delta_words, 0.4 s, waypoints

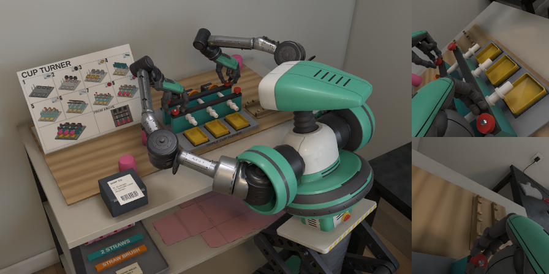R 79 937 1596, 0 100 0, 98 0 19, 12, tips 20 30 123, 22 54 125, 1 60 127, -10 43 56, -22 41 51. L -117 938 1393, 0 100 0, -90 0 -44, 36, tips 15 -21 124, 24 -73 125, 7 -72 125, -10 -40 66, -21 -39 60. Base. Camera 1064, 0 61 80, 100 1 0

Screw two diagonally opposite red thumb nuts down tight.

R left 1 near 6 tipaway 0 close 12t495526489i498486493m503479489r500500500l500500500 L near 2 tipaway 0 open 1t500500500i500500500m500500500r500500500l500499500 B500500500
